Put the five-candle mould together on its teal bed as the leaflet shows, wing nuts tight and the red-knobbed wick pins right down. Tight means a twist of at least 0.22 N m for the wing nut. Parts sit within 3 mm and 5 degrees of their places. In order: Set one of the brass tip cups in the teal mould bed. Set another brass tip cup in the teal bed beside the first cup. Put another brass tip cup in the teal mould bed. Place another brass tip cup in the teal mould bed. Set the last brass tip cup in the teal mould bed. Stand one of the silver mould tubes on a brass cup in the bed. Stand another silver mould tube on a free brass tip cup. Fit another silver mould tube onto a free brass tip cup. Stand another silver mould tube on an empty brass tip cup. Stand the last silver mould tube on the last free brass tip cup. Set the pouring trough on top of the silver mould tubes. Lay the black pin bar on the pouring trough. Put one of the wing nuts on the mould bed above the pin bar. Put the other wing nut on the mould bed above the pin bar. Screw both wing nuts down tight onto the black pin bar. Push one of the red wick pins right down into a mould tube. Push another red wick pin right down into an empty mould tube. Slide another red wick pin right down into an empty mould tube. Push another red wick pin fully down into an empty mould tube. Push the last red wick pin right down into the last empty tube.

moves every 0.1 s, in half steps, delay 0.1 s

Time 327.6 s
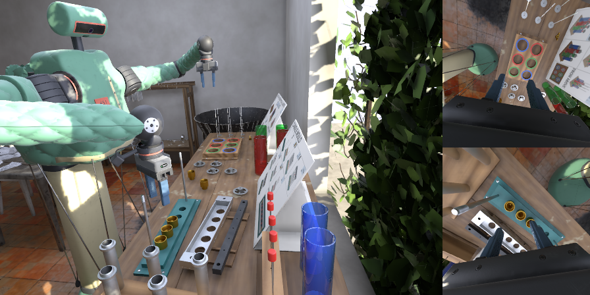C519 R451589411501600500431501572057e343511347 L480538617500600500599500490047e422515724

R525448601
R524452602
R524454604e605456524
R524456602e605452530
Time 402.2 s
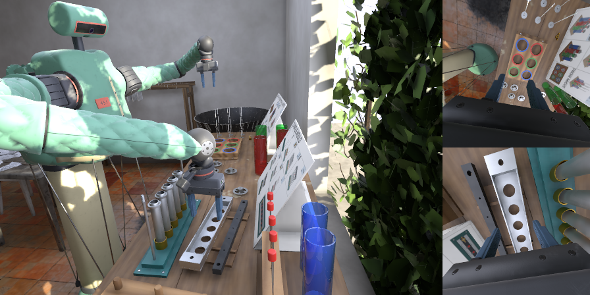C519 R482610414500600500404500529068e380512353 L480539617500600500599500490047e422515724

R501550515e535514511
R497546505
R496534499
R497514499
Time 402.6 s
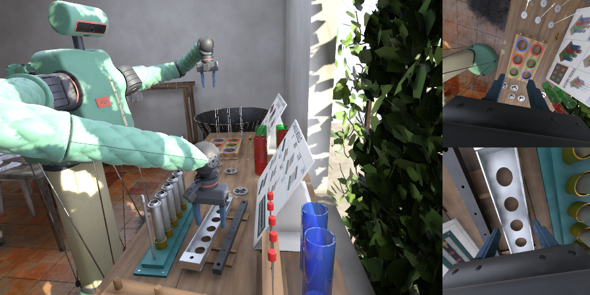C519 R483622418500600500404500528068e386515355 L480539617500600500599500489047e421515724

R497506499
hold
hold
R499496498500500500477
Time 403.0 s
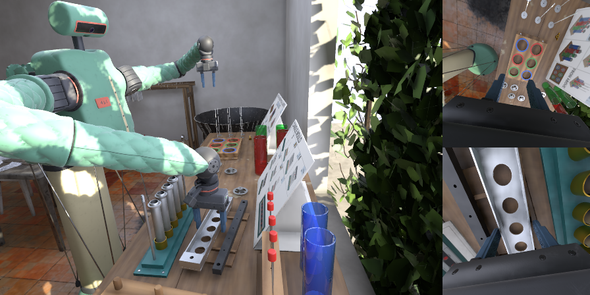C519 R483624418500600500404500528068e387516355 L480539617500600500599500490047e421515724

hold
hold
hold
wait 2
R497480499
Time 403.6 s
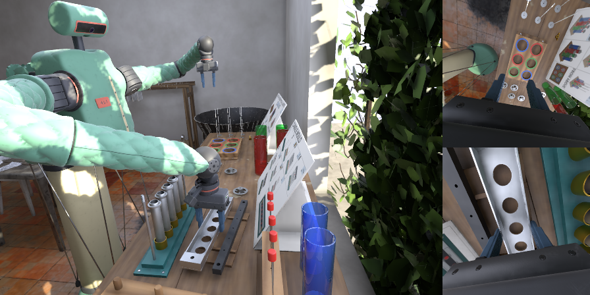C519 R483624418500600500404500528056e387516355 L480539617500600500599500490047e421515724

R496458499
R488428502
R476406504502498499500e472466492
R468394506500496500500e468462492
